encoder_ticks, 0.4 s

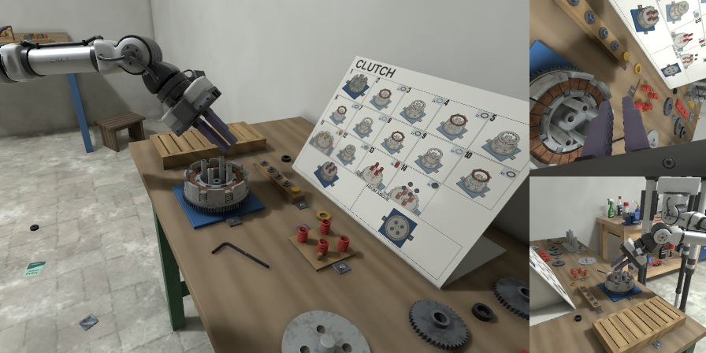R joints -58 80 91 133 -92 -49 -81, 603 -220 123, 7 -74 -67, 13 -66 74, 12. Torso joints 621. Base. Camera 71 -459 392, 83 25 -51, 31 -95 5
1389,2953,3079,3559,1003,1486,1128,12,621,0,0,2048

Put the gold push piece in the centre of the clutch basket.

1611,3076,3077,3466,1052,1373,908,12,625,0,0,2048
